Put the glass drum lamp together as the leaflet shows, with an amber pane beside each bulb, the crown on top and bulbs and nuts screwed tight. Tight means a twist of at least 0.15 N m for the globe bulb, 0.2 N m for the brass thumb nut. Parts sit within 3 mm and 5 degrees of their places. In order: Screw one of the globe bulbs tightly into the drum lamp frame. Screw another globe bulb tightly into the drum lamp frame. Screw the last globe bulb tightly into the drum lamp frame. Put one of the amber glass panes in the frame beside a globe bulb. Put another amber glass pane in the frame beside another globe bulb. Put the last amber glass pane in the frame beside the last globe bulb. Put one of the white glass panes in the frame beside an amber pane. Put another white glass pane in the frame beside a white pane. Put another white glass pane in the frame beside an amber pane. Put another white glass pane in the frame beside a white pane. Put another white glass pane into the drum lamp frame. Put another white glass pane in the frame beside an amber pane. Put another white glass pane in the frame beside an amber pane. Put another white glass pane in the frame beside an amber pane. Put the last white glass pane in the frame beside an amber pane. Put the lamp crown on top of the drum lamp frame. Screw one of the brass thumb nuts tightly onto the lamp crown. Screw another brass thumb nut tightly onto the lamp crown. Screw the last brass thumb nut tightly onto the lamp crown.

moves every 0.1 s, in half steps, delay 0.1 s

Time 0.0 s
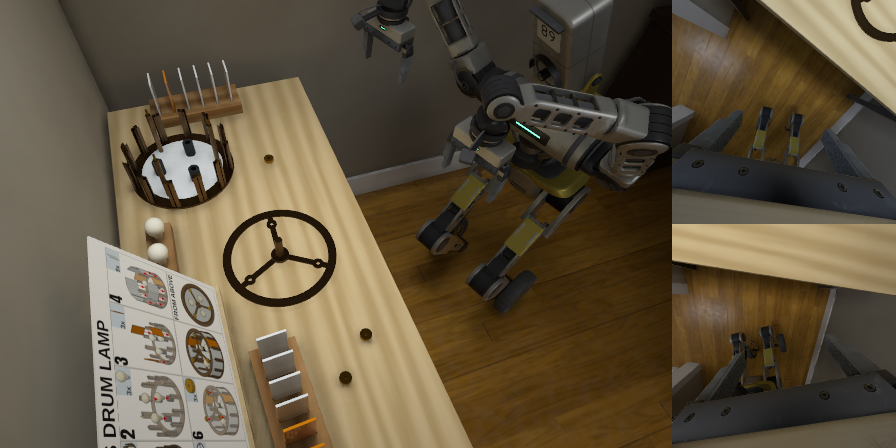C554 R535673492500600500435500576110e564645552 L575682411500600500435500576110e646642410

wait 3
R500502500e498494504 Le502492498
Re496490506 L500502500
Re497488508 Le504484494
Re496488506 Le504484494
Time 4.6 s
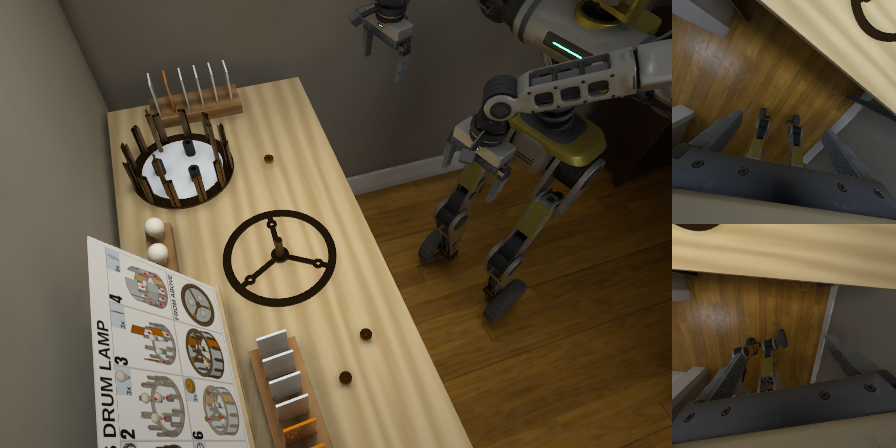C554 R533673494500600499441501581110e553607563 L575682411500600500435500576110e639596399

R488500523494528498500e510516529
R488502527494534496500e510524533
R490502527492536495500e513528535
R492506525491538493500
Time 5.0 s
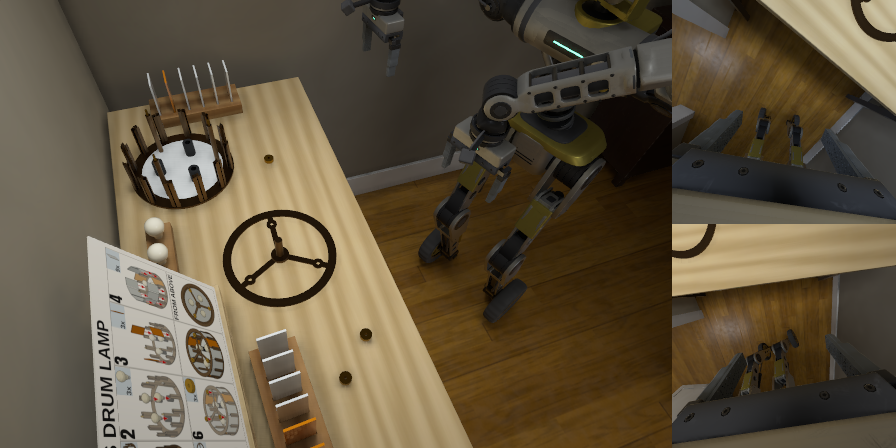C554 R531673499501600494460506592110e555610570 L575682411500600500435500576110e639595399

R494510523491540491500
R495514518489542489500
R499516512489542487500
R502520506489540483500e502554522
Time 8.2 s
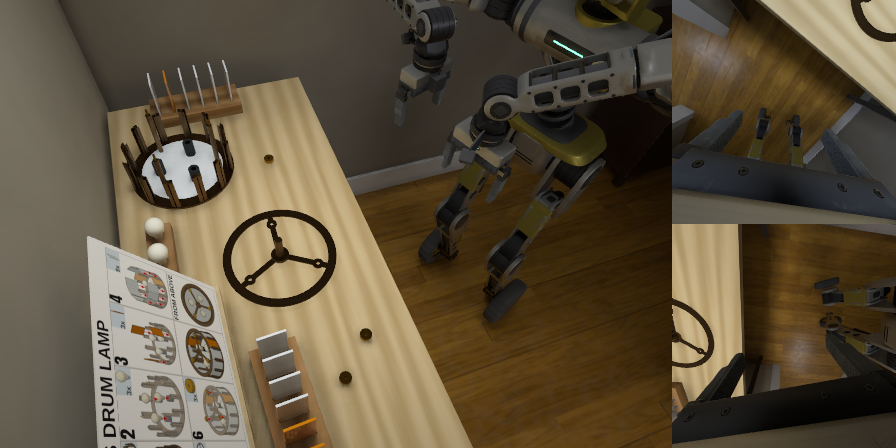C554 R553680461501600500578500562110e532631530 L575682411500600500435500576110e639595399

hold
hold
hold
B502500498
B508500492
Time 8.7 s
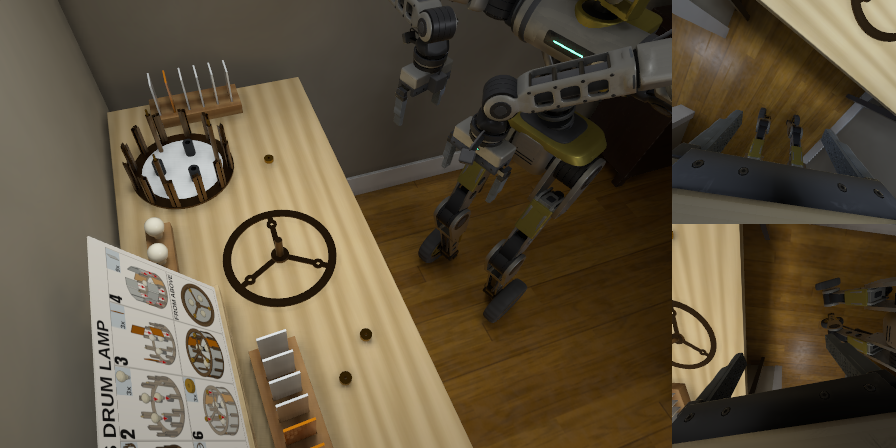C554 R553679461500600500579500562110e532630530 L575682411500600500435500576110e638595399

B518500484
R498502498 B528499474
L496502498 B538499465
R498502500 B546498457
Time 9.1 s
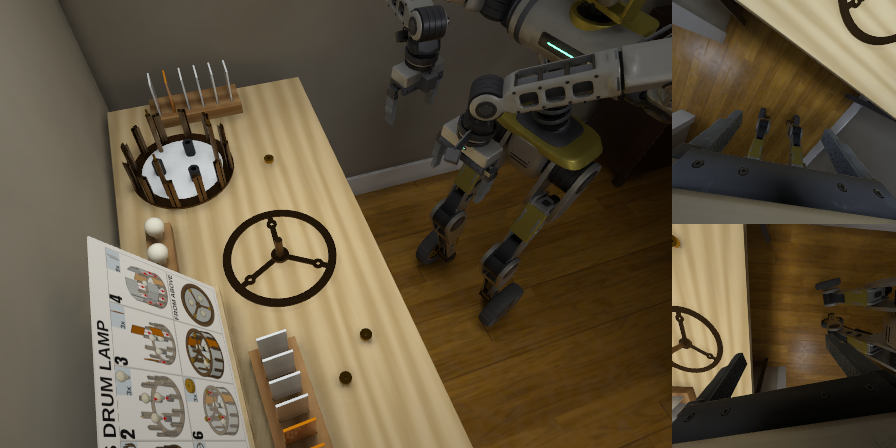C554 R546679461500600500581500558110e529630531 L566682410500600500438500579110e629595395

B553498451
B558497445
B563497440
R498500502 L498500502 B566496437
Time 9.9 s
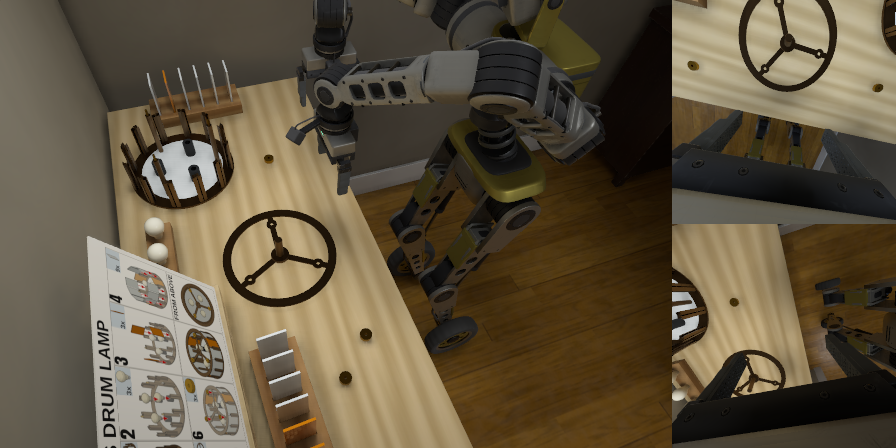C554 R494679472500600500597500525110e501630545 L495682418500600500470500596110e543595382

B559497444
B553497450
L502500500 B546498456
B539499463
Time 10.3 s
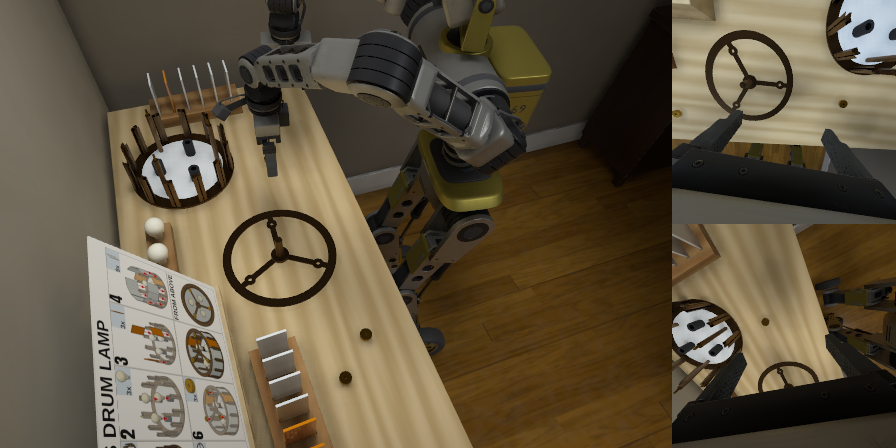C554 R475679482500600500599500511110e494630552 L467682429501600500485500599110e516596385

B530499472
R502500498 B520500481
B510500490
R502498498 L504498498 B502500500
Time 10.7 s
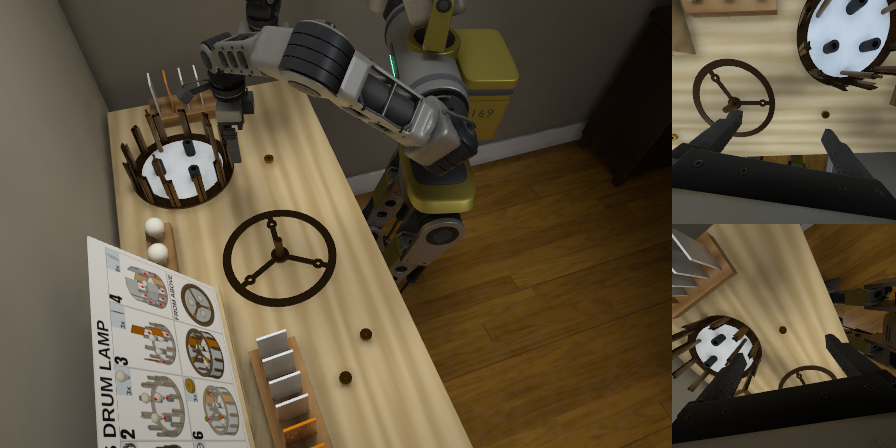C554 R464680490500600500600500502110e489630557 L451682437501600500494500600110e496596389

R502498498 B499500509
B499500517
B499500526
L500500498 B498500534
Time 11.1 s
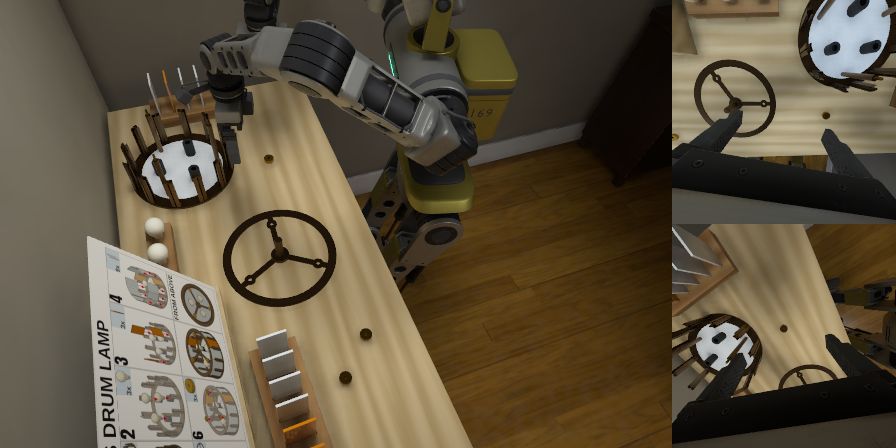C554 R463679488500600500600500504110e487630556 L452682435500600500492500600110e497595388

R500500498 B498500541
B497500548
L498500498 B497500556
B496500562
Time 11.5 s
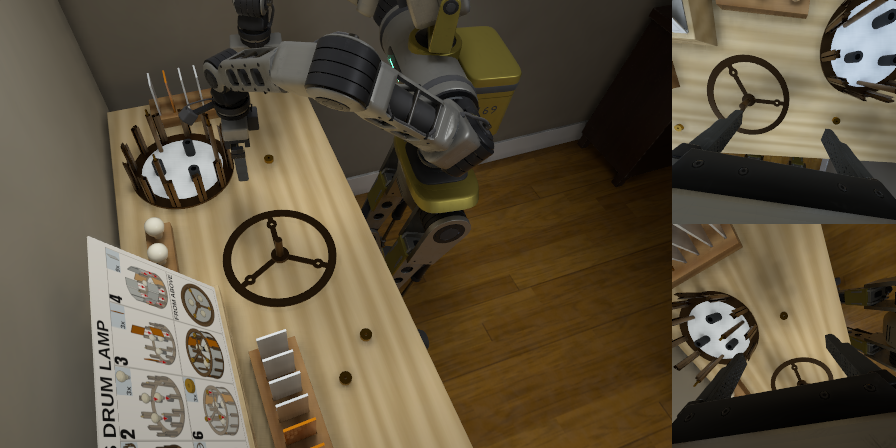C554 R461679475500600500599500516110e476630546 L457682422500600500480500598110e507595380

B496500567
L502500500 B496499571
B496499575
R500500500 L500500500 B495500579
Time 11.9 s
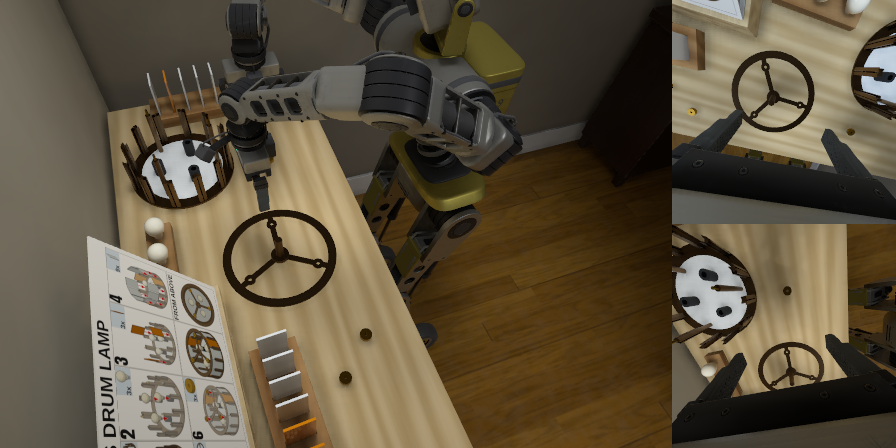C554 R460679455500600500593500536110e461630527 L467682402500600500460500592110e524595371

B495500581
B495500582
R500500500 B495500583
B495500582
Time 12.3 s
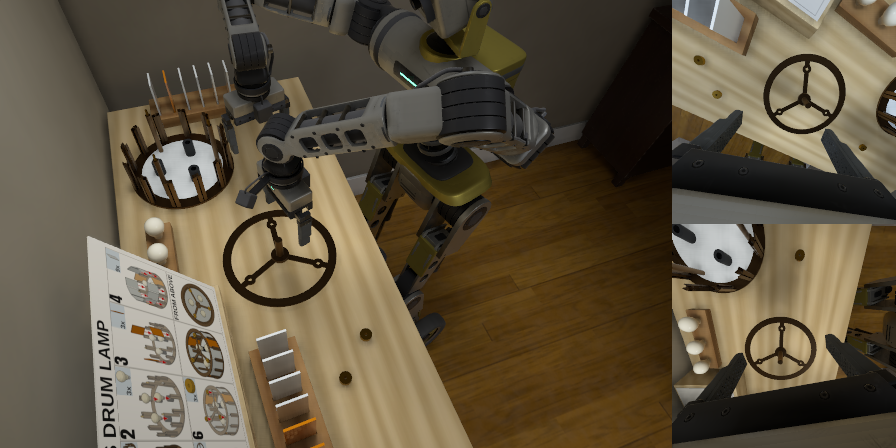C554 R466679431500600500582500557110e449630502 L485682381500600500439500580110e548595365

B495499581
B495499578
B495500575
B495500571
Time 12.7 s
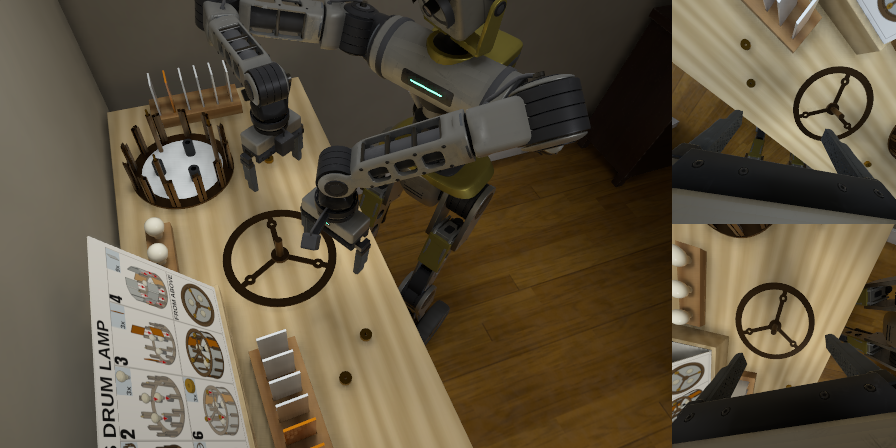C554 R476679409500600500566500575110e443630473 L508682365500600500422500562110e573595365

B496500567
B496500561
B497500555
B497499548
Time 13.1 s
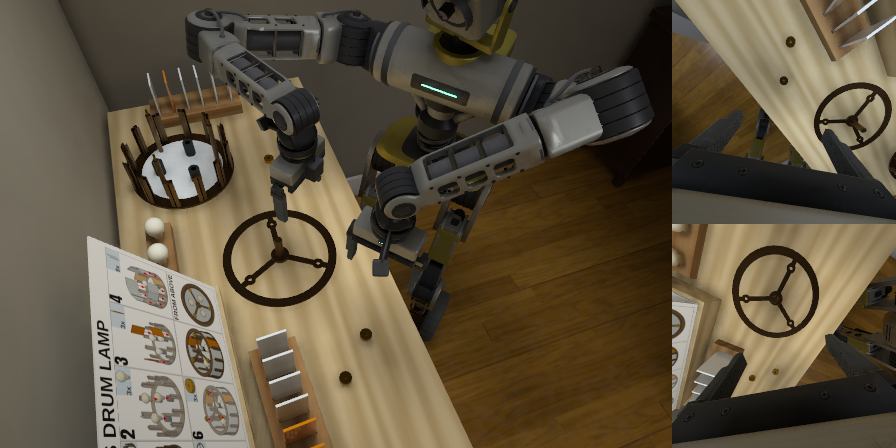C554 R489679394500600500549500587110e444630449 L529682357500600500411500545110e593595370

B498499541
R498500502 L498500500 B498500533
L498500500 B498500524
B499500516
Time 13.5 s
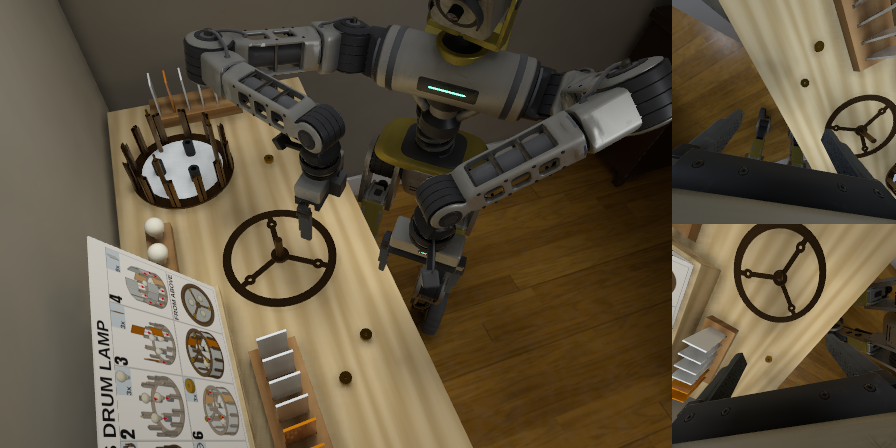C554 R499680385500600500538500593110e447630435 L543682353500600500406500534110e604595375

R498500502 L496500502 B500500508
R498500500
hold
hold
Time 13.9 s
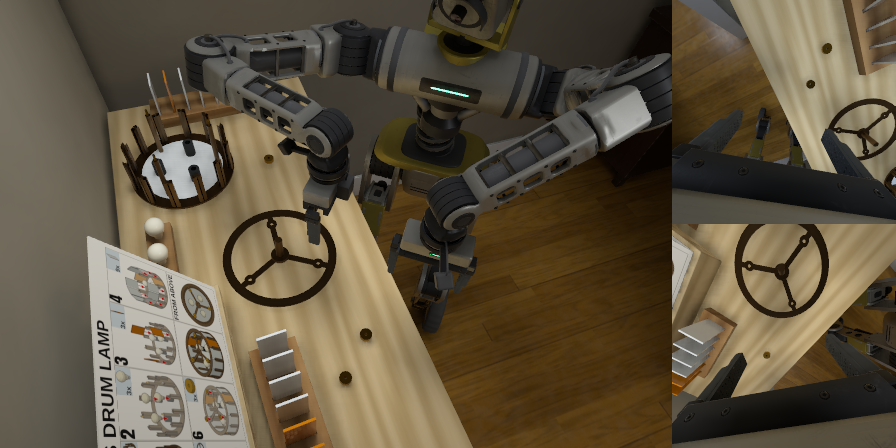C554 R501680384500600500535500594110e447630432 L546682353500600500405500531110e606596376

L502500500
hold
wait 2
R482500501500500500460
R460500503500500500460
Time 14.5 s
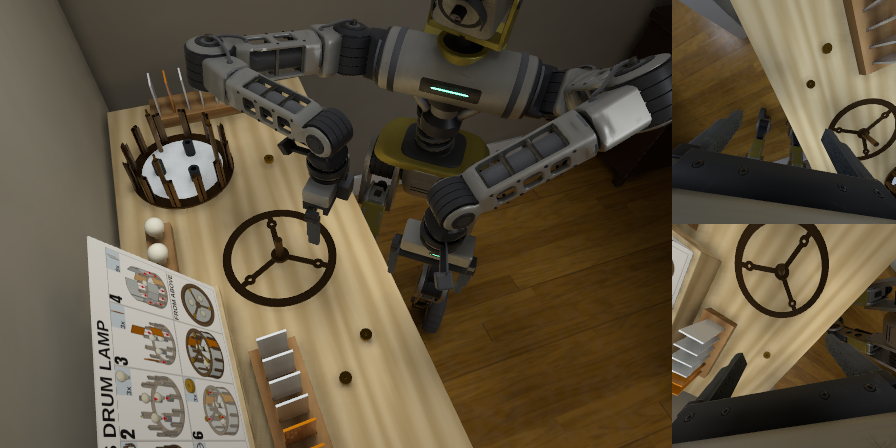C554 R501679384500600500535500594110e447630432 L546682353500600500405500531110e606596376

R430504505500500500460
R406506505500500500483
R392512506
R388520506
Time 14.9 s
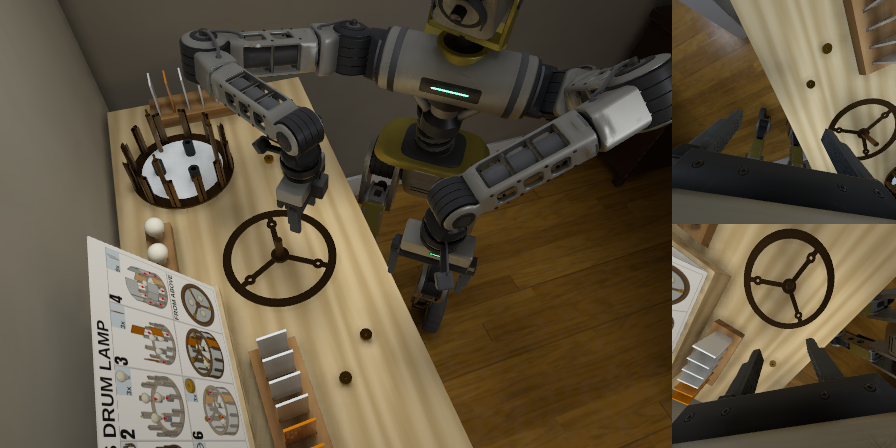C554 R487680384500600500535500594061e443632441 L546682353500600500405500531110e607596376

R388528506
R388534506
R390540508e491510545
R394546508500498502500
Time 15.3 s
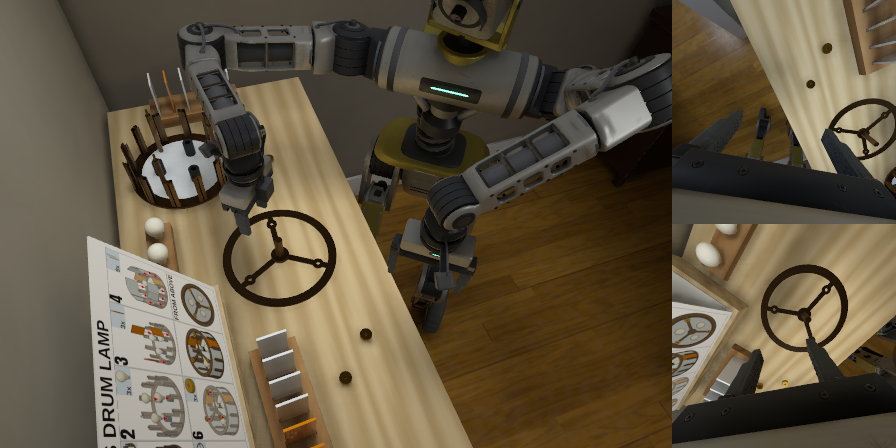C554 R463686386501600500535500594061e439637454 L546682353500600500405500531110e607596376

R396550506
R398556505
R398556505
R398556505
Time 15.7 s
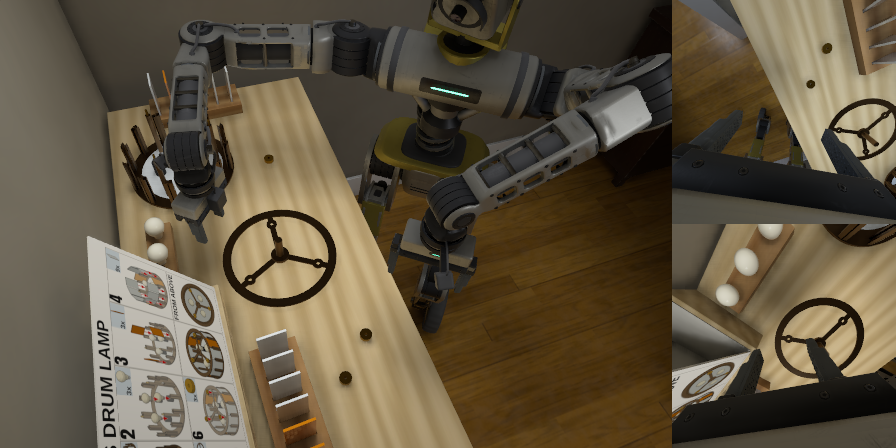C554 R440697388500600500534500594061e438640459 L546682353500600500405500531110e607596376

R402556505
R406556505
R418548504
R436538503
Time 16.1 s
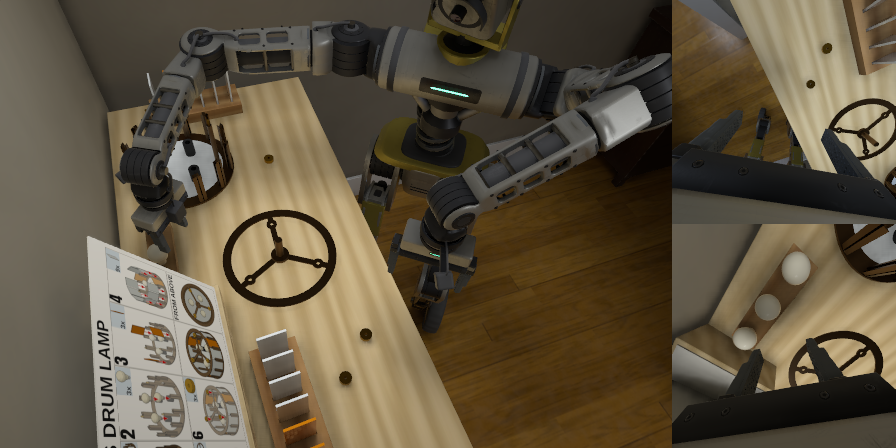C554 R418709389500600500534500594061e438644458 L546682353500600500405500531110e607595376

R458524499
R474514498
R488506499
hold
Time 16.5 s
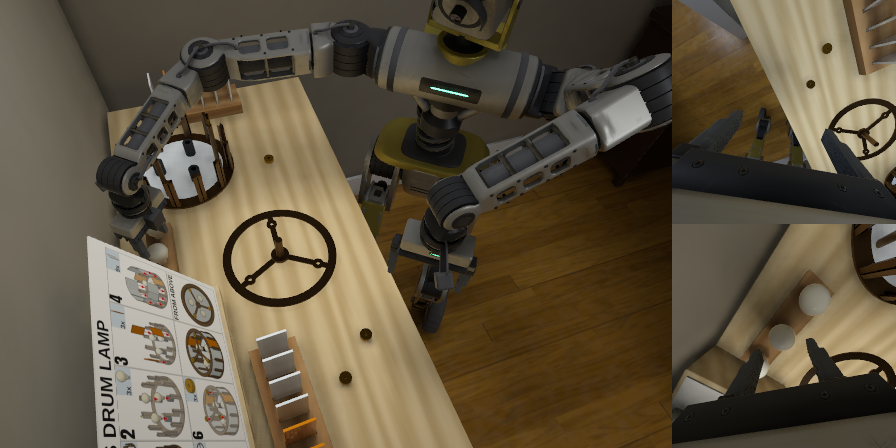C554 R408715390500600500534500594061e438646453 L546682353500600500405500531110e607595376

hold
hold
hold
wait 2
R500518498
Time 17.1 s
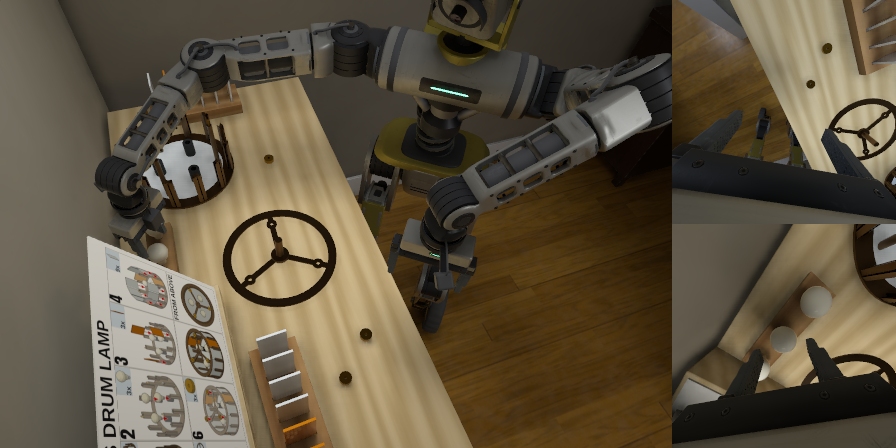C554 R407715390500600500534500594061e438647453 L546682353500600500405500531110e606596376

R500538498500498500500
R500550498
R500550500
R500540500
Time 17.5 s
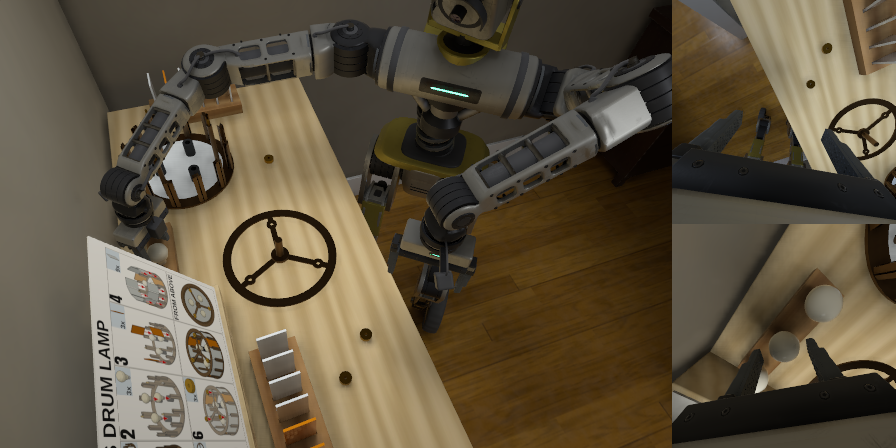C554 R407723389500600500533500594061e439649452 L546682353500600500405500531110e606596376

R500526500
R500512500
R500504500
hold
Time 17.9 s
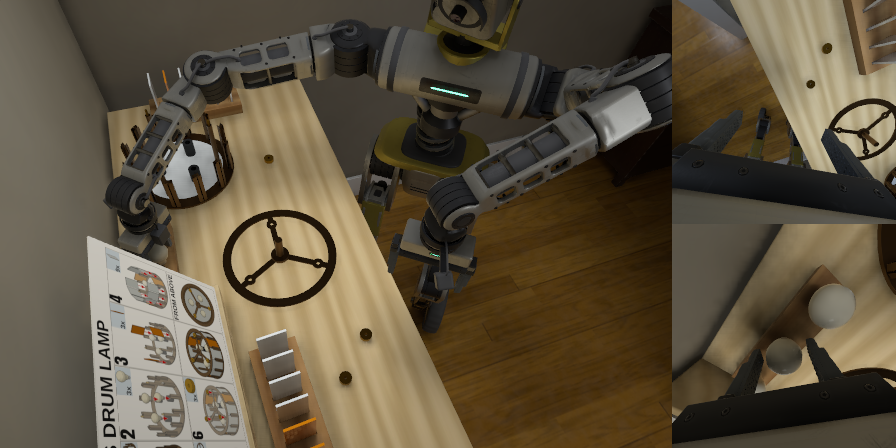C554 R407728389500600500533500594061e440651450 L546682353500600500405500531110e607596376

R500500500500500500460
R500500500500500500460
R500500500500500500460
R500500500500500500490
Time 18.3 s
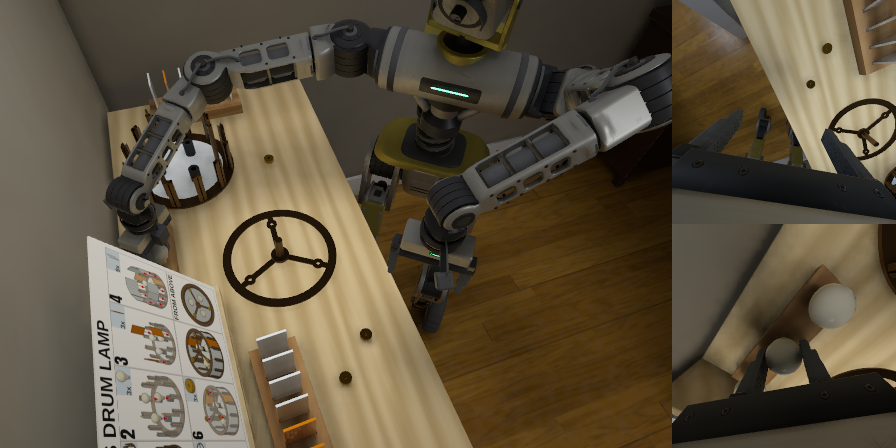C554 R407728389500600500533500594043e440651450 L546682353500600500405500531110e607596376

R500500500500500500490
R500500500500500500490
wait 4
R500478500
R500454500
R498432504e493470515
R497418512500498500500e492464523
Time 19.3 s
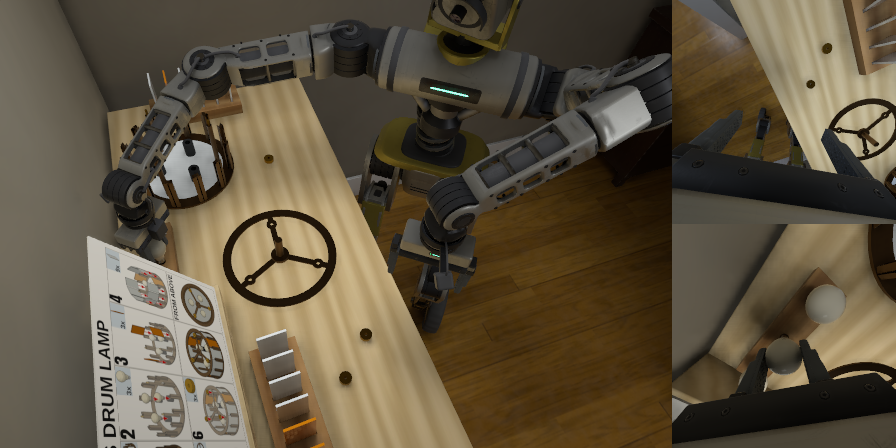C554 R407720390500600500533500594043e439648452 L546682353500600500405500531110e607596376

R494408527500494500500
R491406543502490500500
R485408563502486498500
R478414582500484498500
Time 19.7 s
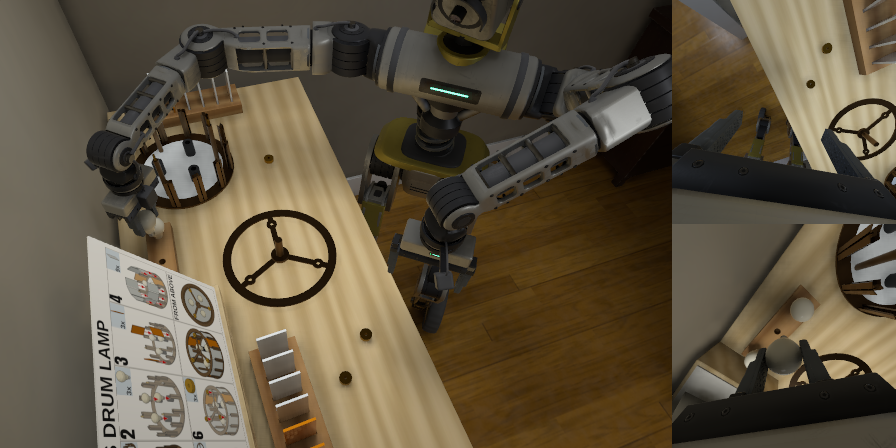C554 R406702397499600500528500596043e438643460 L546682353500600500405500531110e607596376

R473430600500480500500
R472450612500478500500
R471468618502476500500
R471480620502474500500
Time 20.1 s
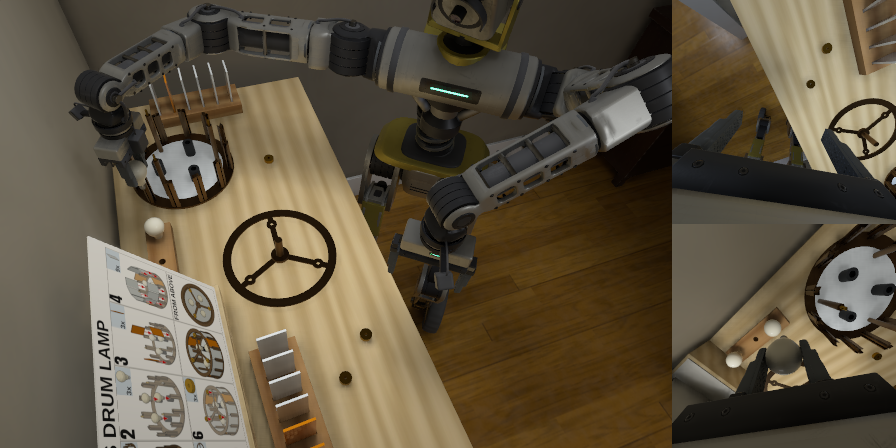C554 R400688419500600499513501599043e438641477 L546682353500600500405500531110e607596376

R469490623502474500500
R469500625500476500500
R471520620500476500500
R474544610500478500500e526516556
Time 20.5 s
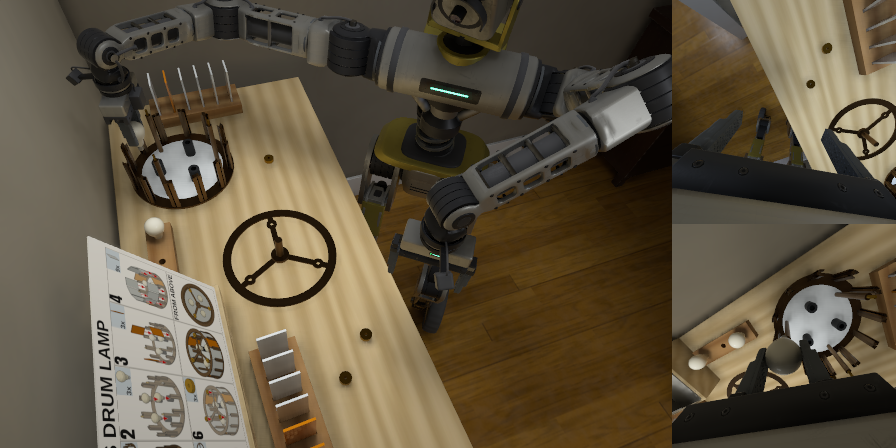C554 R394687446500600499494501600043e443644495 L546682353500600500405500531110e607596376

R478576582502482500500e521518539
R486600551502488500500
R494602525
R499588510
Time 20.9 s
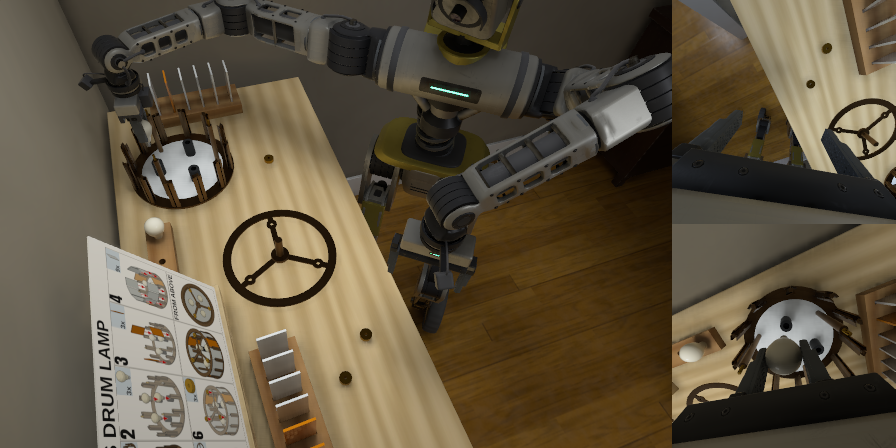C554 R390704461500600501482499598043e447647504 L546682353500600500405500531110e607595376

R500560500
R500536500
R500516500
hold
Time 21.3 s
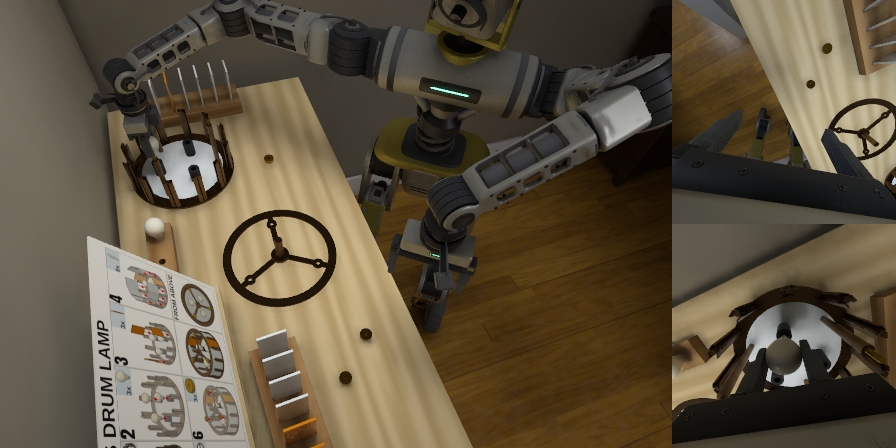C554 R390716462500600500482500598043e447647503 L546682353500600500405500531110e606595376

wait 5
R500502500
R500508500498500500500
R500510500
R500510500
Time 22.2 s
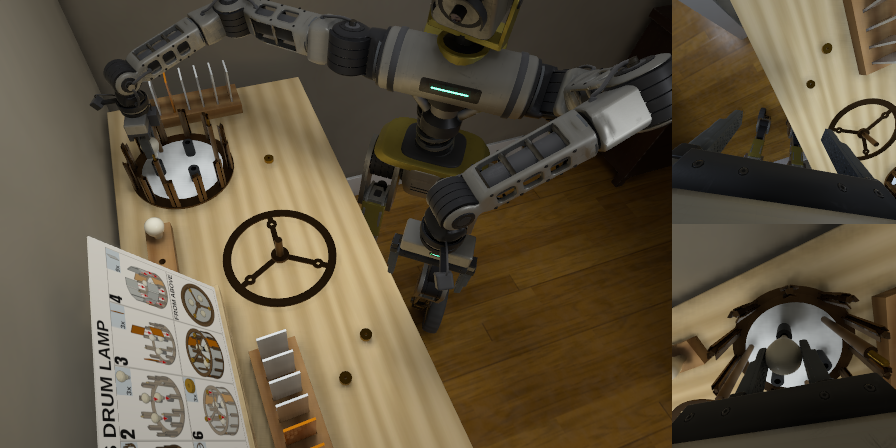C554 R390717462500600500482500598043e447647503 L546682353500600500405500531110e606595376

R500510500
R500510500
R500510500
R500510500
